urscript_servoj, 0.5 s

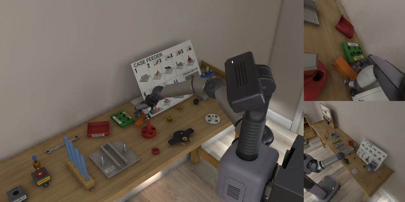R joints 108 33 37 60 -50 -27 -3, 672 -235 24, 0 0 -100, 98 21 0, 20, tips 13 17 104, 13 62 105, 5 37 62, -8 34 56. Torso joints 725. Base. Camera -138 742 1079, 48 -64 -60, -81 -59 -3
servoj([1.8933, 0.5737, 0.6469, 1.0539, -0.8763, -0.4711, -0.0448])
rq_move(192)
set_thumb([0.013, 0.017, 0.104])
set_index([0.013, 0.062, 0.105])
set_middle([0.005, 0.037, 0.062])
set_ring([-0.008, 0.034, 0.056])
set_torso([0.725])
set_base([0.000, 0.000, 0.0000])

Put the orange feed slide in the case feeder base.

servoj([1.8851, 0.5717, 0.6468, 1.0501, -0.8744, -0.4643, -0.0468])
rq_move(214)
set_thumb([0.013, 0.022, 0.104])
set_index([0.013, 0.058, 0.105])
set_middle([0.005, 0.036, 0.062])
set_ring([-0.009, 0.034, 0.056])
